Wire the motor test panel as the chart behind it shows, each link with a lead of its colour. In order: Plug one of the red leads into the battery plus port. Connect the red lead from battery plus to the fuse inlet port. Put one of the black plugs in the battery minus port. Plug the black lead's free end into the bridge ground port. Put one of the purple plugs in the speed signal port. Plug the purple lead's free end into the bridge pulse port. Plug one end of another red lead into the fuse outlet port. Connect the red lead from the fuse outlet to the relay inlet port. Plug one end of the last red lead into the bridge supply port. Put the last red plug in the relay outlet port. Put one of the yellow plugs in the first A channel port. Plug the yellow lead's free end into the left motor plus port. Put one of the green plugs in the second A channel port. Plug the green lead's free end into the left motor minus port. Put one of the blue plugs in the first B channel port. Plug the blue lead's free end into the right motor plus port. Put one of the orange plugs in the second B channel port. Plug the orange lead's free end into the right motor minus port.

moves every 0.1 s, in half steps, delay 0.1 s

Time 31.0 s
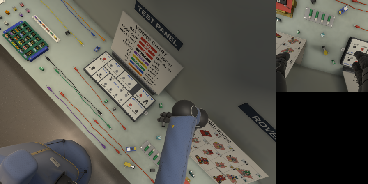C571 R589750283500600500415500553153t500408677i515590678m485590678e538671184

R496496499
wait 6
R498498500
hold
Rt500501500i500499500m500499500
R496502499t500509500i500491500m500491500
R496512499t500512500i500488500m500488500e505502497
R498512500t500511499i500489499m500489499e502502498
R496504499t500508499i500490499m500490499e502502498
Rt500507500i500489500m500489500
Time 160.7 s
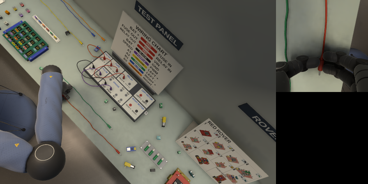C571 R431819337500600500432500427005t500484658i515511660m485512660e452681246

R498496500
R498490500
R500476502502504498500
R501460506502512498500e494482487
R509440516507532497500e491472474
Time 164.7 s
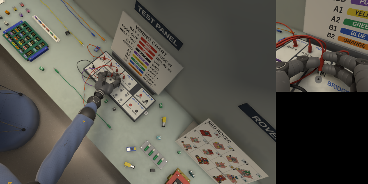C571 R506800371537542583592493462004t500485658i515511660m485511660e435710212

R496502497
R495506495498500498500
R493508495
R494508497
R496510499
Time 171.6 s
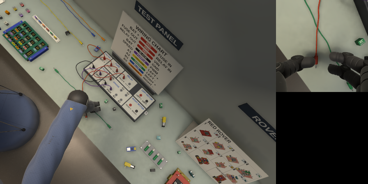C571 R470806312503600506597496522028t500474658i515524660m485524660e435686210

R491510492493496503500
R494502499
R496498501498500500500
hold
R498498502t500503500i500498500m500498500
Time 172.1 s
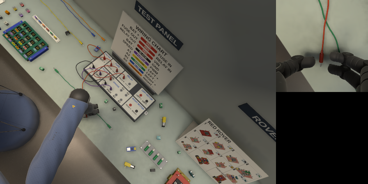C571 R468810309500600500597500526028t500474658i515524660m485524660e437687213

R498514500500502500500t500506500i500495500m500496500
R498532500500504500500m500496500
R498538500500504500500i500495500m500496500
R498532502t500503500i500495500m500496500
R498520502i500495500m500496500
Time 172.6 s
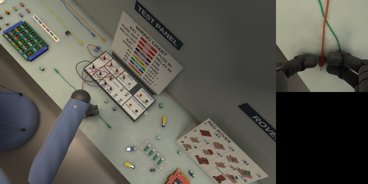C571 R468816309500600500597500524018t500480658i515520660m485520660e438689214

R498508502t500503500i500495500m500496500
Rt500503500i500495500m500496500
R496498499t500504500i500495500m500496500
Rt500504500i500495500m500496500
Rt500504500i500495500m500496500
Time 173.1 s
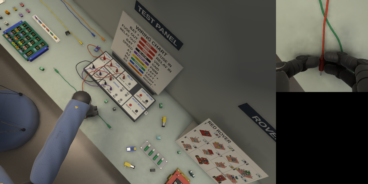C571 R468819309500600500597500523007t500484659i515512660m485514660e438691214

Rt500500499i500499499m500499500
Rt500503498i500497498m500497499
Rt500505497i500496497m500496498
Ri500495498
Rm500496498
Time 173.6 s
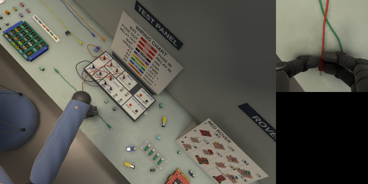C571 R468819309500600500597500523005t500485658i515511660m485513660e438691214

R498494502t500503499i500497499m500497499e502494502
R498486502
R502468502
R505450505502502498500
R519428518511504496500
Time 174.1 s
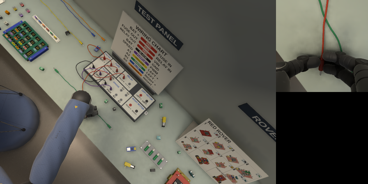C571 R468816309500600500597500523005t500485659i515510660m485513660e438689214

R535414531519508496500
R558414548527512495500e481484470
R577422566536514495500e485488475
R588432574544516494500e482500476
R593440577548518493500
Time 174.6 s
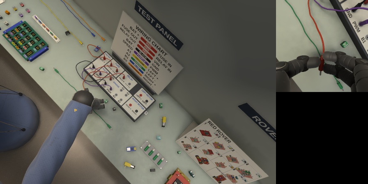C571 R481796320505598519599492514005t500485659i515510660m485513660e434685208

R597456580550518493500
R600472584554518496500
R603486587556518496500e501538504
R606494585556518496500e513546519
R602500585555516498500e517556530
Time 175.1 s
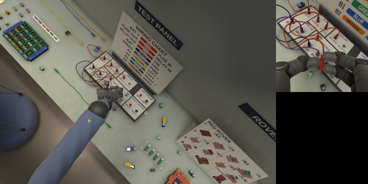C571 R508786343514580558599488493004t500485659i515510660m485513660e433690207

R595506579555514500500e521564541
R577522566547510501500e522570547
R558536548535508499500
R537550531525506499500
R524556521518506499500
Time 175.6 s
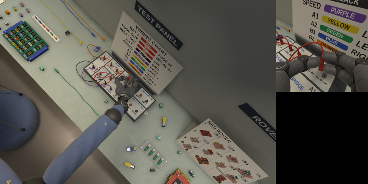C571 R533791363520549585598496479004t500485659i515510660m485513660e440707220

R514550513511504498500
R506534509507502497500
R501516504504502499500
hold
R496498501
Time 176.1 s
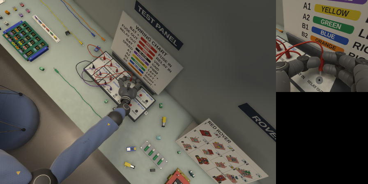C571 R536800366522543588597497477004t500485659i515510660m485513660e440714223

hold
hold
R496500497
R495504495
R495506493
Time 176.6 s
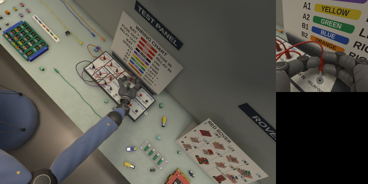C571 R536801366522542588597497477004t500485659i515510660m485513660e440715223

R495506493
R495506495e503502507
R496508499
R498504502
R496504499
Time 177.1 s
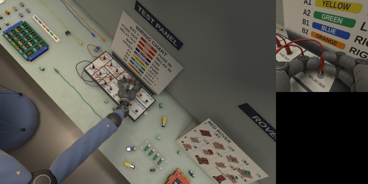C571 R536804364522542588597497477004t500485659i515510660m485513660e440715223

R495498495
R494498491
R494498487t500504498i500497499
R495496485i500496498m500496498
R494496487498500500500
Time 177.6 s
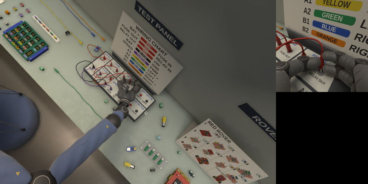C571 R535804363522542588597497477003t500486659i515510660m485513660e439715222

R494498487496500499500t500505497
R496502491491500502500
R497504493485500503500
R497508495481500504500
R497512495477500506500
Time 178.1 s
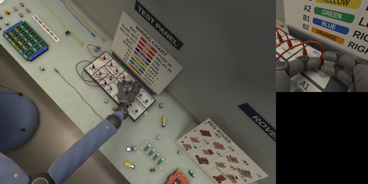C571 R535804360522548585597497477002t500486659i515510660m485509658e439713221

R496514499478500506500
R496518499481500504500
R496524499485500503500
R498524502487500504500
hold
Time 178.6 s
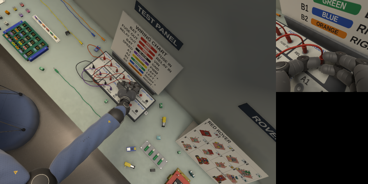C571 R535807359520561577597497477002t500485659i515510658m485509658e442708224

R496516501
R496508499500500500500
R496498501504500499500e498502498
R496492501
R495486503
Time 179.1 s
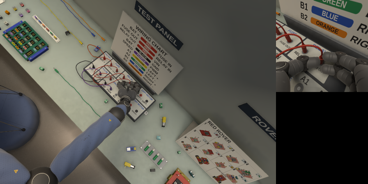C571 R535807359520562576597497477003t500485659i515510658m485509658e442707225

R495484505
hold
hold
Rt500505497i500494498m500499500
hold
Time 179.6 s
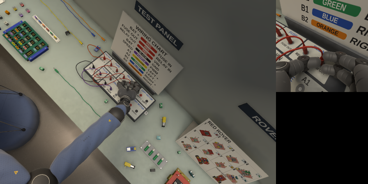C571 R534805359520562576597497477001t500486659i515510660m485509658e442706224

Rt500502498i500498498m500502500
Rt500495499i500506499m500509501
Rt500489501i500513500m500515502
Rt500488502i500514500m500514502
Rt500492500m500509501
hold
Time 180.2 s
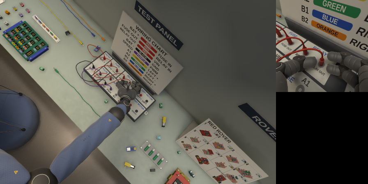C571 R534805360520562576597497477024t500476660i515522660m485522660e442706224

Rt500499499i500501500
hold
R498496500
hold
R497492495
R494486491
R493470482
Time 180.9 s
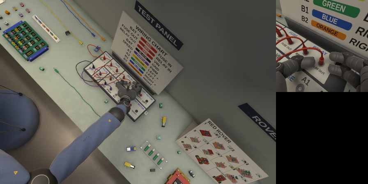C571 R534804358520562576597497477028t500474658i515524660m485524660e442705223

R490454478
R481436482498498500500
R470426496493494497500e492462480
R450438525483490493500e506458503
R429458560476484489500e519460530
